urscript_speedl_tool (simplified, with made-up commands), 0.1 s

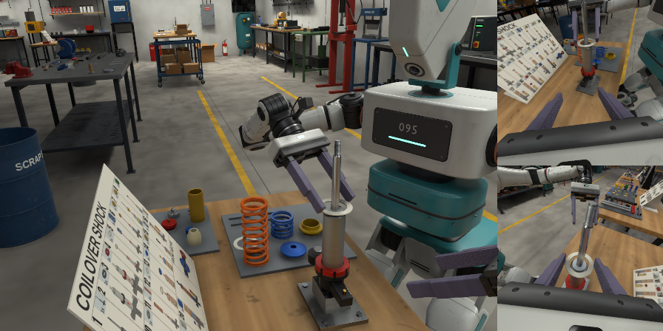R 160 372 723, 43 59 -68, -85 0 -53, 71. L 278 410 523, -55 57 61, 74 0 67, 88. Base. Camera 1357, -2 37 93, 100 4 0

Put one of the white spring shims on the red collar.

right: speedl(in_tool([-0.076, 0.000, 0.054, 0.00, 0.00, 0.00]), a=5)
right: rq_move(131)
left: speedl(in_tool([0.000, 0.000, 0.000, 0.00, 0.00, 0.00]), a=5)
left: rq_move(80)
set_base([0.000, 0.000, 0.00])
